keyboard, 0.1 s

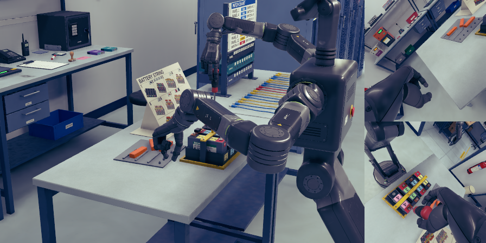R 143 485 2101, 8 95 29, -27 30 -91, 37, tips 15 21 124, 24 73 125, 6 73 125, -10 40 66, -21 39 59. L -36 591 1451, 0 100 0, 81 0 -58, 6, tips 16 -32 124, 16 -62 126, 6 -43 74, -10 -40 66, -22 -39 59. Base. Camera 792, 0 31 95, 100 0 0

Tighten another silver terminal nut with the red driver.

R> e1 x6 thumb 0 5 0 index 0 -4 1 middle 0 -6 0
